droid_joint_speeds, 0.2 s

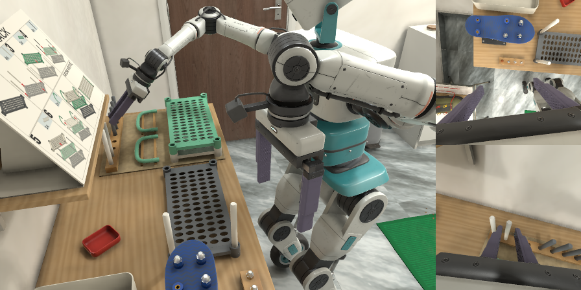R joints 114 57 -122 96 -115 46 57, 657 -361 182, 70 -6 -71, -9 -100 0, 32. L joints 141 57 -118 83 -66 109 -157, 439 400 345, 0 0 -100, 0 -100 0, 128. Torso joints 336. Base. Camera 709 802 786, -29 -78 -56, -92 39 -5

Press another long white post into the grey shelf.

[-0.01, 0.00, 0.00, -0.02, 0.01, -0.01, -0.02, 0.75, 0.00, 0.00, 0.00, 0.00, 0.00, 0.00, 0.00, 0.00, 0.000, 0.000, 0.000, 0.00]
